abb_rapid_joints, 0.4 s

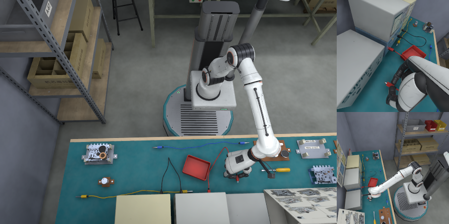R joints -16 17 98 -50 73 102, 657 84 29, 23 24 -94, 5 -97 -23, 0, tips 25 52 155, 26 78 157, 10 64 89, -15 61 79, -32 60 72. Torso joints 304. Base. Camera 840 -290 1164, -44 1 -90, 0 100 1
MoveAbsJ [-16.5,17.3,97.6,-50.0,73.5,102.2], vmax, fine, tool0;
g_MoveTo 0.0;
Set_thumb [24.9,51.6,154.9];
Set_index [26.0,78.1,156.9];
Set_middle [9.5,64.4,88.6];
Set_ring [-14.6,61.3,79.2];
Set_little [-32.1,60.1,71.7];
Set_torso [303.8];
Set_base [0.0,0.0,0.0];

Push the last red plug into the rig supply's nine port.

MoveAbsJ [-15.5,21.4,92.4,-49.9,71.8,102.0], vmax, fine, tool0;
Set_thumb [27.4,60.3,150.6];
Set_index [27.7,69.9,152.6];
Set_middle [9.5,64.5,88.7];
Set_ring [-14.7,61.4,79.3];
Set_little [-31.5,60.1,71.7];
